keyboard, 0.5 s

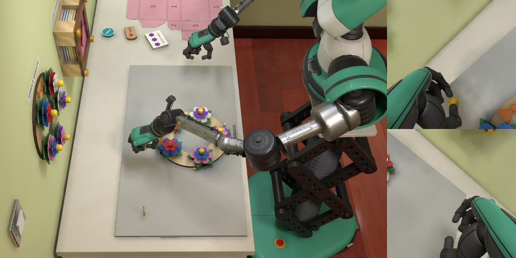R 50 1368 1485, -1 100 0, -100 -1 -1, 16, tips 17 25 106, 17 69 108, 6 43 74, -10 40 66, -21 39 59. L -139 1434 1100, -1 100 -1, 99 1 -11, 6, tips 18 -31 107, 19 -60 109, 6 -43 69, -10 -41 62, -21 -39 56. Base. Camera 1491, 2 77 64, 100 -2 0

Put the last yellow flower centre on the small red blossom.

R> x1 L> d79 r17 w17 x4
